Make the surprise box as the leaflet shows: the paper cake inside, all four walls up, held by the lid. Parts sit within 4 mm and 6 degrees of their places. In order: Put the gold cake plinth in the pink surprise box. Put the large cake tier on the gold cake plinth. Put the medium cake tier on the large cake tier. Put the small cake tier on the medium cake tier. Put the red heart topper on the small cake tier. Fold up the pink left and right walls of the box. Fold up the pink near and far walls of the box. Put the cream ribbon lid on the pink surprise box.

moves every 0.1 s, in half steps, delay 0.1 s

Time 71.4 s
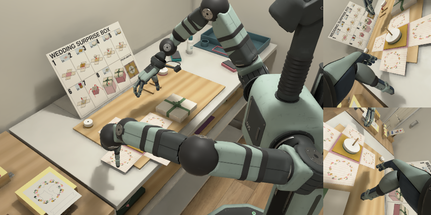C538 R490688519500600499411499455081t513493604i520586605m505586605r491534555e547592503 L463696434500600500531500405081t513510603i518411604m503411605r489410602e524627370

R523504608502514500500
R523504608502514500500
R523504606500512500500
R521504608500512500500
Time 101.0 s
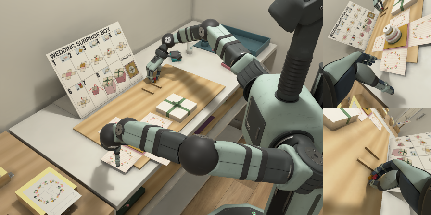C538 R496712577500600500422500438010t513527604i519552605m505547605r492535551e554634551 L463696434500600500531500405081t513510603i518411604m503411605r489410602e524627370

R503420493m500498499
R503412485
R499424462500496500500
R497448436500492500500
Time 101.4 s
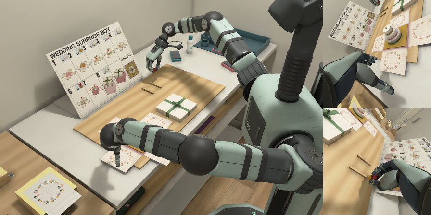C538 R495696573500600500422500437009t512528604i520552605m505547604r492535551e555622547 L463696434500600500531500405081t513510603i518411604m503411605r489410602e524627370

R490470410500488500500t501503499i500497500
R489486394500488500500
R490494388500488500500
R490494388500486500500
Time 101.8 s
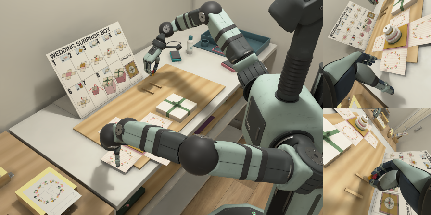C538 R493692553500600500428500431008t513528604i520552606m505546604r492535551e548609533 L463696434500600500531500405081t513510603i518411604m503411605r489410602e524627370

R488494388500486500500
R488492388500486500500
R490492386500486500500
R490492384500486500500
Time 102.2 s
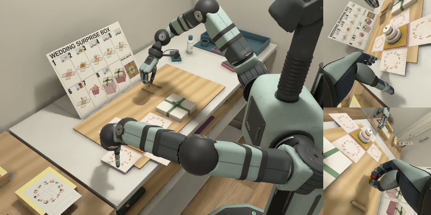C538 R490691530500600500435500424008t513528604i520552606m505546604r492535551e543601518 L463696434500600500531500405081t513510603i518411604m503411605r489410602e524627370

R488494386500488500500
R488494386500488500500
R488492386498486500500i499497499m500500501
R490492388498486500500
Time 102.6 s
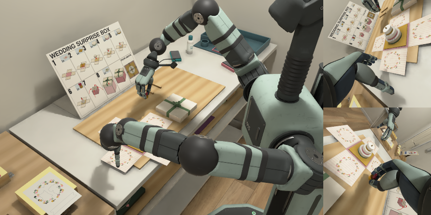C538 R487690506500600500442500418008t513528604i520552606m505546604r492535551e540597503 L463696434500600500531500405081t513510603i518411604m503411605r489410602e524627370

R488494388500486500500
R489496392500488500500
R491502406500492500500
R494506422
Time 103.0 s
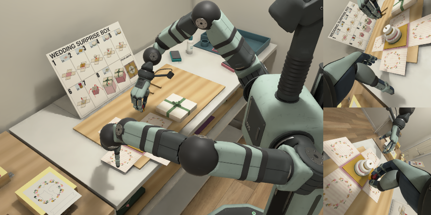C538 R484689487500600500449500414009t513528604i520552605m505546605r492535551e539596493 L463696434500600500531500405081t513510603i518411604m503411605r489410602e524627370

R494510434
R494512444
R498508466
hold
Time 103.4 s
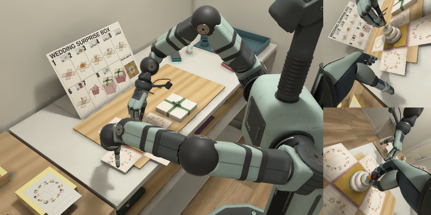C538 R483692474500600500450500414009t513528604i520552605m505546605r492535551e538597484 L463696434500600500531500405081t513510603i518411604m503411605r489410602e524627370

hold
hold
Rm500499499
hold
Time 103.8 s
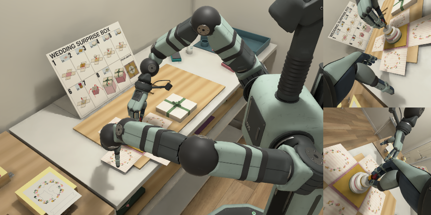C538 R483692473500600500450500414009t513528604i520552605m505546605r492535551e538597483 L463696434500600500531500405081t513510603i518411604m503411605r489410602e524627370

R500500502
hold
R502498502
hold
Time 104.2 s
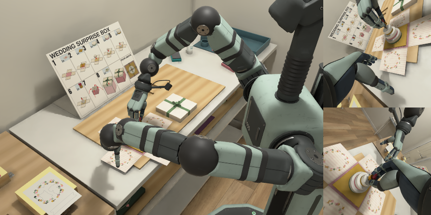C538 R482692474500600500450500414008t513528604i520552605m505546605r492535551e538597484 L463696434500600500531500405081t513510603i518411604m503411605r489410602e524627370

hold
R496500499
R492500499
R494500499
hold
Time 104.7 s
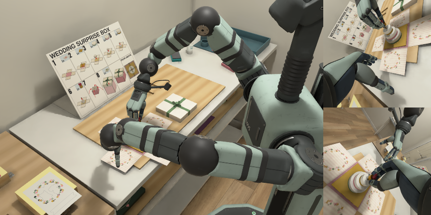C538 R481692474500600500450500414008t513528604i520552605m505546605r492535551e537597484 L463696434500600500531500405081t513510603i518411604m503411605r489410602e524627370

R502498500
hold
R502498500500498500500
R502500500500490500500
R502502500500484500500
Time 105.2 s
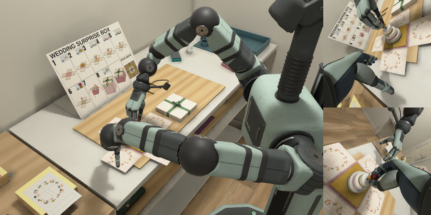C538 R481692474500600500452500412008t513528604i520552605m505546605r492535551e537598485 L463696434500600500531500405081t513510603i518411604m503411605r489410602e524627370

R502504500500486500500
R502506500
R502508500
R502512500
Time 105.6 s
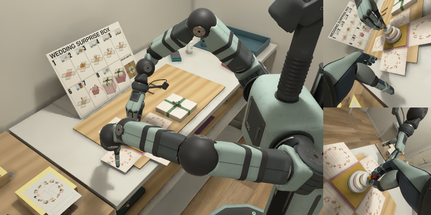C538 R481693474500600500458500409008t513528604i520552605m505546605r492535551e535599486 L463696434500600500531500405081t513510603i518411604m503411605r489410602e524627370

R502512500
R502508500
R502504500
hold
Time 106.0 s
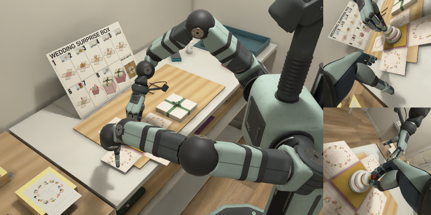C538 R481695474500600500458500409008t513528604i520552605m505546605r492535551e534600486 L463696434500600500531500405081t513510603i518411604m503411605r489410602e524627370

hold
hold
Rt501502500i500498500
Rt500499500i500499500
Ri500501500m500501500
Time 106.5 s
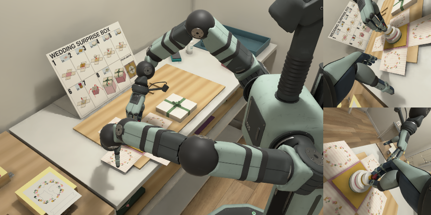C538 R481696474500600500457500409009t513528604i520552605m505546605r492535551e534601486 L463696434500600500531500405081t513510603i518411604m503411605r489410602e524627370

hold
Rt500499500i500502500m500502500
Ri500502500m500502500
Rt500495500i500505500m500506500
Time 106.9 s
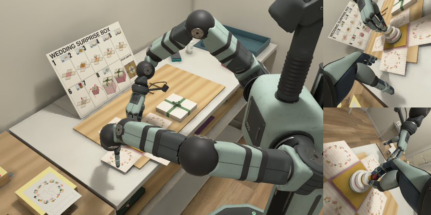C538 R481696474500600500457500409011t513526604i520554606m505547605r492535551e534601486 L463696434500600500531500405081t513510603i518411604m503411605r489410602e524627370

Rt500491501i500507500m500512501r500499502
Rm500512501r500499503
Rt500495500r500499503
Rr500500503
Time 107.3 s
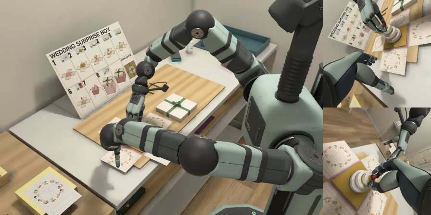C538 R481696474500600500457500409028t513519605i520560606m505558605r492534553e534601486 L463696434500600500531500405081t513510603i518411604m503411605r489410602e524627370

hold
Rr500500501
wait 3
R502478500t500497501i500503500m501504500
R504458499t500493501i500507500m501507500e515486491
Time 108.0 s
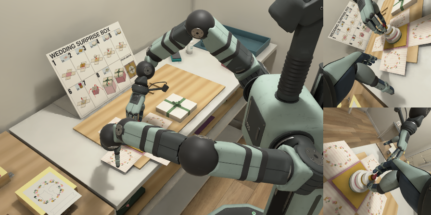C538 R481695474500600500457500409030t513518604i520561606m505561606r492534555e535600486 L463696434500600500531500405081t513510603i518411604m503411605r489410602e524627370

R504446499t500490500i500509500m500510500e519480493
R504452497e518482499
R502468500
hold
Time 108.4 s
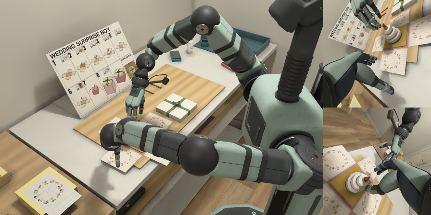C538 R481686474500600500458500409049t513509605i520570606m505570606r492534555e539596485 L463696434500600500531500405081t513510603i518411604m503411605r489410602e524627370

hold
hold
R504516497t500503500i500499500m500498500
R506534497t500507500i500495500m500495500
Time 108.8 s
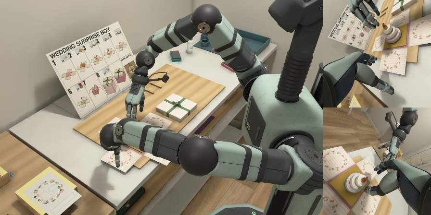C538 R481685474500600500458500409050t513508604i520570606m505571606r492534555e539596485 L463696434500600500531500405081t513510603i518411604m503411605r489410602e524627370

R504538497t500510500i500492500m500491500
R502532500t500507500i500490500m500489500
R502528500i500495500m500495500
R504526499t500503500i500495500m500496500
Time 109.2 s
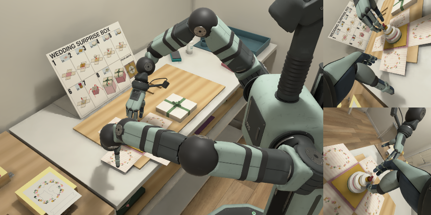C538 R481692474500600500457500410035t513516604i520563606m505563606r492534555e536599485 L463696434500600500531500405081t513510603i518411604m503411605r489410602e524627370

Rt500503500
R502504500t500501500i500497499m500498499
Rt500506499i499496499m500496499r500500499
Rt500501500i500501500m500499500r500500501
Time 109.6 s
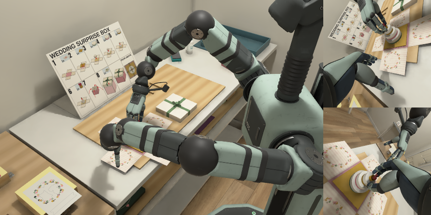C538 R481696474500600500457500410028t513519604i520558606m505559605r492534555e534601485 L463696434500600500531500405081t513510603i518411604m503411605r489410602e524627370

Ri500499500m500499500r500500501
Rt500502500i500496500m500497500r500500501
Rt500504500m500495500
Ri500496500
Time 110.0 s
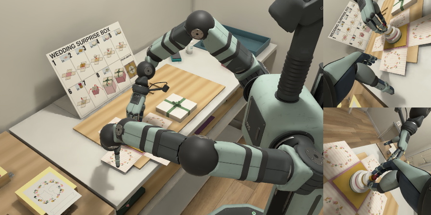C538 R481696474500600500457500410020t513522604i520554605m505555605r492534556e534601485 L463696434500600500531500405081t513510603i518411604m503411605r489410602e524627370

Rt500504500i500496500m500496500
Rt500503500i500496500m500495500
Rt500503500i500495500
Rt500504500i500499500m500496500
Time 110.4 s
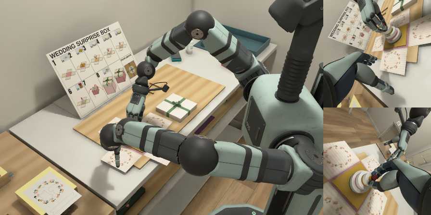C538 R481696474500600500457500409012t513525604i520551605m505550605r492534556e534601485 L463696434500600500531500405081t513510603i518411604m503411605r489410602e524627370

Rt500502499i500499499m500500499r500500499
Rt500503499i499498499m500500499r500500497
Rt500504499i499496499m500499499
hold
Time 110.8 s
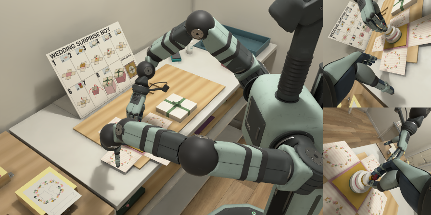C538 R481696474500600500457500409011t513526604i520551605m505549604r492534554e534601485 L463696434500600500531500405081t513510603i518411604m503411605r489410602e524627370

Rr500500498
Rt501504499
Rr500501498
R502498500502502500500
R502498500500510500500
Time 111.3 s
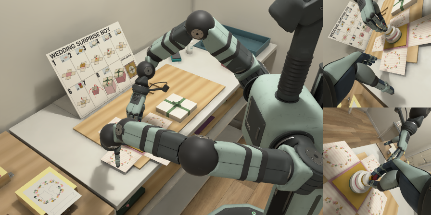C538 R481696474500600500457500409010t512527604i520550605m505548604r492534552e534601485 L463696434500600500531500405081t513510603i518411604m503411605r489410602e524627370

R504498499500520500500
R504498499500526500500
R502496498500524502500
R502498498500516502500
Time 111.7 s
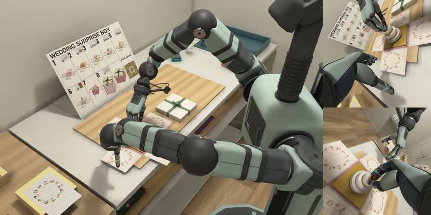C538 R481696474501600500445501417010t512527604i520550606m505548604r492535551e536598482 L463696434500600500531500405081t513510603i518411604m503411605r489410602e524627370

R502500500500506500500
R502500500
hold
hold
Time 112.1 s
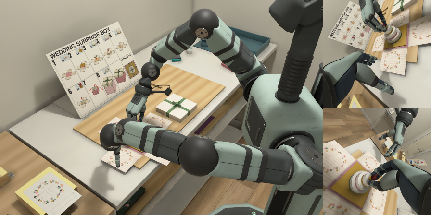C538 R481696474500600500441500419010t512527604i520550606m505548604r492535551e536598482 L463696434500600500531500405081t513510603i518411604m503411605r489410602e524627370

hold
Rt501502500i500498500
Rt500499500i500499500m500499500
Ri500501500m500501500
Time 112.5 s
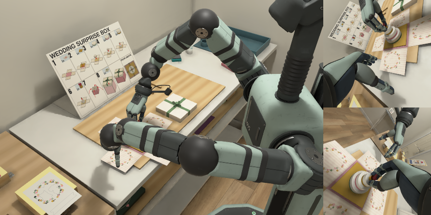C538 R481696474500600500441500419011t513526604i520551606m505548604r492535551e536598482 L463696434500600500531500405081t513510603i518411604m503411605r489410602e524627370

hold
Rt500499500i500502500m500502500
Ri500502500m500502500
Rt500495500i500505500m500506500
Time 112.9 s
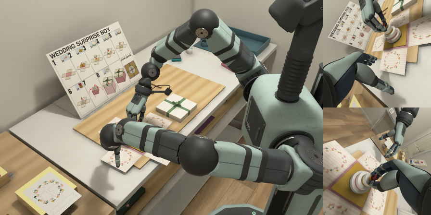C538 R481696474500600500441500419013t512525604i520552606m505549604r492535551e536598482 L463696434500600500531500405081t513510603i518411604m503411605r489410602e524627370

Rt500492500i500509500m500510501r500499502
Rt500494500i500507500m500509501r500499503
Rr500499504
Rm500503500
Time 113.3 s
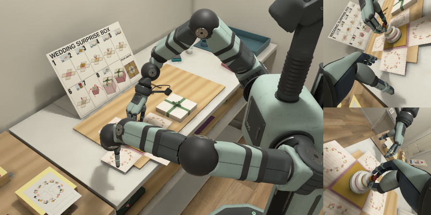C538 R481696474500600500441500419028t512519604i520560606m505559605r492534553e536598482 L463696434500600500531500405081t513510603i518411604m503411605r489410602e524627370

hold
hold
hold
R502478500t500499500i500501500m500501500
R502458500t500495500i500505500m500505500
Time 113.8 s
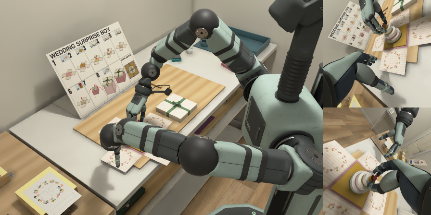C538 R481695474501600500441501419030t512518604i520560606m505561605r492534555e537597482 L463696434500600500531500405081t513510603i518411604m503411605r489410602e524627370

R504448499t500492500i500508500m500508500
R504452499t500491500i500509499m500509500
R502468500
Ri500503500
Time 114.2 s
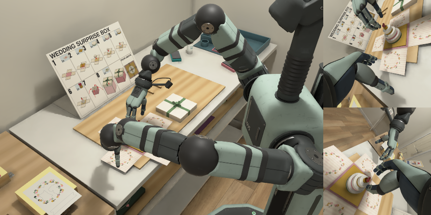C538 R482686474500600500441500419046t512510604i520568605m505569605r492534555e542593482 L463696434500600500531500405081t513510603i518411604m503411605r489410602e524627370

hold
hold
hold
Li499500500m500506500r500501500
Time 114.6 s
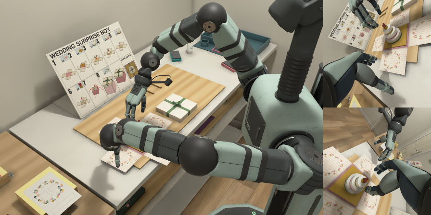C538 R481685474500600500441500419050t512508604i520570606m505571605r492534555e542593482 L463696434500600500531500405081t513510603i518411604m503411605r489410602e524627370

Li498500500m500528495r500517501
Li496500500m501547477r501544490
Li496500500m502545463r502554465
Lm502526466r502539456
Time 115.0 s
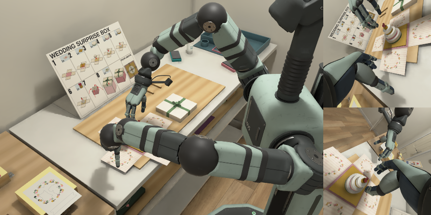C538 R481685474500600500441500419050t512508604i520570606m505571605r492534555e542593482 L463696434500600500531500405068t513510603i515411604m503447594r490440600e524627370

Lr501516466
Lm500502492r501502485
Lm500501495r500501495
Lr500499496
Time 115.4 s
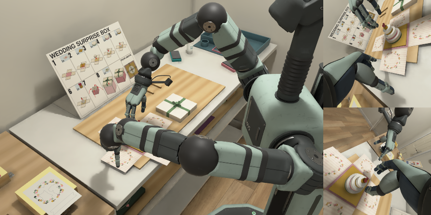C538 R481685474500600500441500419050t512508604i520570606m505571605r492534555e542593482 L463696434500600500531500405060t513511603i513412604m505464565r492467559e524627370

Rt500498500i499503500m500496499
Rt500492501i497509501m499482491 Lm500500499
Rt501486500i495515499m499471476
Rt501484499i495515498m500472464
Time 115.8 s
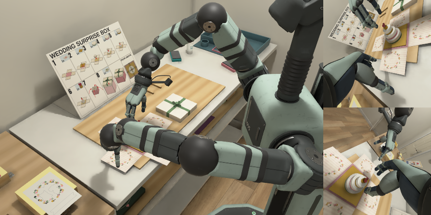C538 R481685474500600500441500419053t512501605i517579606m505554596r492534555e542593482 L463696434500600500531500405060t513511603i513412604m505464563r491466556e524627370

Ri495510497m500483470
Rt500494499i498505499m501494480
Ri499502499m501498491
Rt500499500
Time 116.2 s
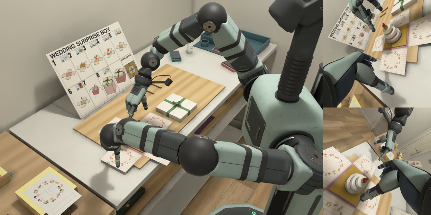C538 R481685474500600500441500419060t513490603i513589604m505537565r492534555e542593482 L463696434500600500531500405060t513511603i513412604m505464563r491466556e524627370

Ri499500500
hold
hold
R515518528497514505500t500501500i500494502 L500480500t500499500i500501500
R530538556494528509500t500504501i500490499 L498466502t500496501i500505501
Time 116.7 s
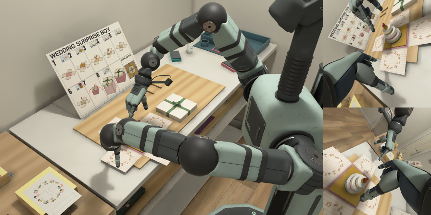C538 R481685474500600500441500419061t513490603i513589604m505536563r492534555e542593482 L463696434500600500531500405060t513511603i513412604m505464563r491466556e524627370

R537548571490534512500t500507501i500489497 L497472505504496501500t500493501i500508498
R537548571490534510500t500509498i500490492 L495496507511492504500t500491498i500508493
R534550567492534510500t500511492i500492488 L491514506513490506500t500489493i500508490
R534550563492534510500t499511488i500491490 L487522506515490505500t500489488i500508487
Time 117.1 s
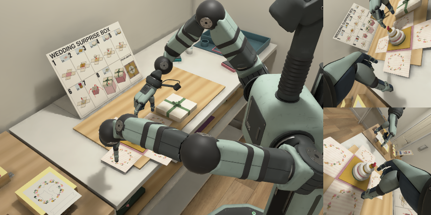C538 R488694486493600495425491434047t513496604i513576601m505536563r492534555e541594490 L462691435498600503534504406048t513504604i513423604m505464563r491466556e524626369

R530550556494528509500t500510488i501492494e474534561 L487526506515490505500t500489488i500508491
R527556550495522507500t500510493i500496498 L489528508516490507500t500490492i499504495
R519560537497514505500t500504496i500497499 L489528508516490507500t500496496i500504498
R515562526t500503499 L489528506516490507500t500497499i500503500
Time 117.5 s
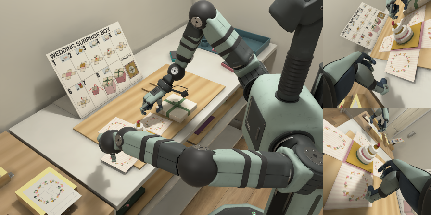C538 R494707499485599492413483453028t513511591i513566592m505536563r492534555e535603507 L458698437493599515541516410028t513489591i513432591m505464563r491466556e523634364

R514544522500500500500 L489530508513490506500i500501500
R516524524t500504500i500497500m500500499r500500499 L489534508511492504500t500495499i500503499m500500498r500500498e492546499
R519508527t500501500i500500501r500500501 L489538508507496503500t500499500i500501500m500499500r500500499
R521502529t500501500i500499500r500500501 L489542506t500498500i500503500m500500499
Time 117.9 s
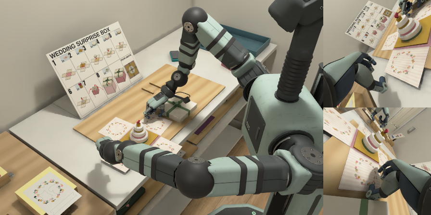C538 R497715505485598492413483454024t513514591i513564591m505536562r492534555e533609514 L455705439489597522545525415024t513486590i513435591m505464562r491466555e522642363

R521498529i500501500r500500501 L491544508t500501501i500500501m500500501r500500501
R519500525m500500501 L493542505t500501500
R505496505 L496524503
R494492487
